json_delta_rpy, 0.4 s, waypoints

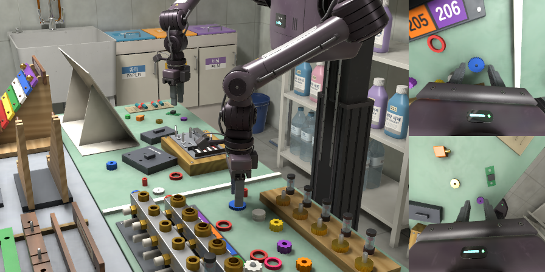R 374 -319 74, 0 0 -100, -81 -59 0, 31. L 469 334 31, 0 0 -100, -33 -94 0, 53. Base. Camera 981 1291 613, -38 -85 -37, -91 40 0

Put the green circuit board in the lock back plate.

{"right": {"position": {"x": -7.3, "y": -63.2, "z": -33.6}, "rotation": {"roll": -0.1, "pitch": -0.2, "yaw": 8.2}}, "left": {"position": {"x": 0.1, "y": 0.0, "z": 0.1}}}
